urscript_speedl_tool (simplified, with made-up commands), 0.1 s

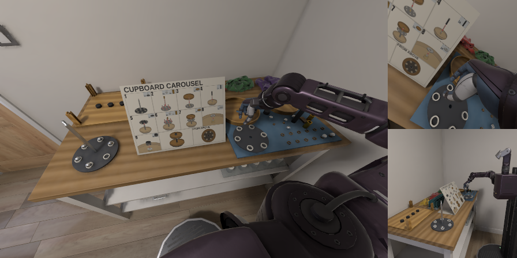R 200 370 377, -11 99 -12, -19 10 98, 15, tips 12 20 105, 13 59 106, 6 37 63, -8 34 55, -17 32 50. Base. Head -26 49. Camera 526, 0 75 66, 100 0 0

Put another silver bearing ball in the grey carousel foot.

speedl(in_tool([-0.241, -0.020, -0.007, -0.11, -0.05, 0.60]), a=5)
rq_move(207)
set_thumb([0.000, 0.000, 0.000])
set_index([0.000, 0.000, 0.000])
set_middle([0.000, 0.000, 0.000])
set_ring([0.000, 0.000, 0.000])
set_little([0.000, 0.000, 0.000])
set_base([0.000, 0.000, 0.00])
set_head([0.00, 0.00])
